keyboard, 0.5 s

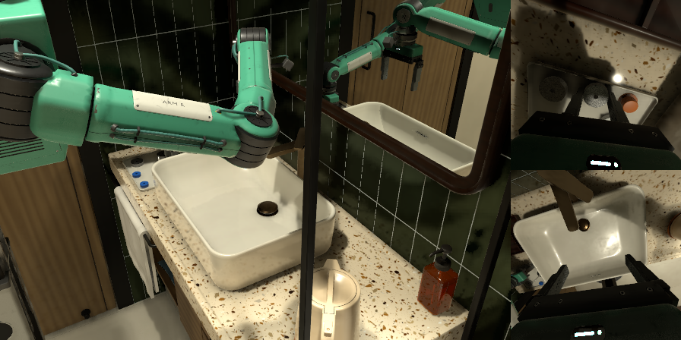R -15 568 1182, 0 100 0, 41 0 -91, 110. L -334 915 1556, -1 100 1, 58 1 -82, 44. Base. Camera 1746, -1 52 85, 100 3 0

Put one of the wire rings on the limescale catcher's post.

L> a2 r65 s6 x3
